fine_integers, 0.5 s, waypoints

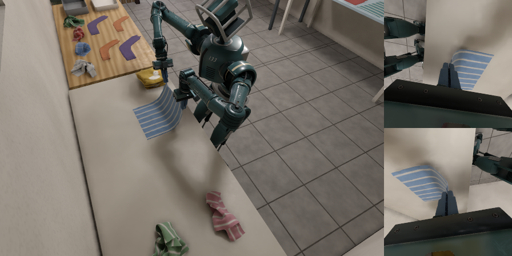R 336 -98 1010, 6 46 -89, -100 0 -7, 2. L 332 146 1011, 8 -8 -99, 100 1 8, 2. Base. Camera 682 944 1879, -29 -57 -77, -90 44 1
33577,-9828,101019,-19462,19145,3947,240,33226,14566,101111,21374,21438,-73,222,0,0,0

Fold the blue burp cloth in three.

31395,-9840,98743,-19567,19459,4354,51,31080,14607,98789,21550,21637,-625,535,-2,-12,0
